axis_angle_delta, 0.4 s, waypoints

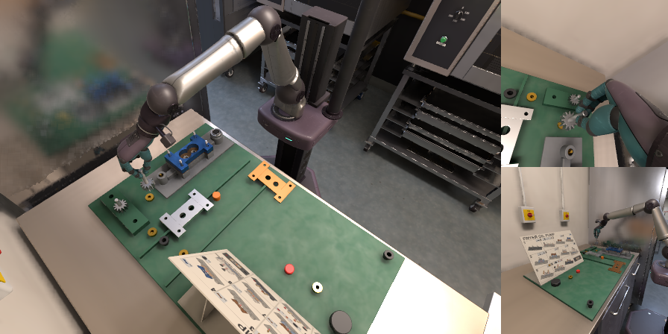R 696 -77 186, 2 0 -100, 93 -36 2, 2, tips 15 38 124, 24 55 126, 6 55 125, -10 41 57, -22 41 52. Base. Camera 849 449 817, -47 -38 -79, -65 76 2

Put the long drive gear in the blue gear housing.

position: -12.1 -2.3 3.4; rotation: -0.01 -0.05 1.00 11.0; gripper: 0.0; thumb: 0.0 1.1 -0.4; index: -0.2 -0.6 -0.2; middle: 0.0 -0.7 -0.3; ring: -0.1 0.2 -0.1; little: 0.0 0.1 -0.1
base: 0.0 0.0 0.0
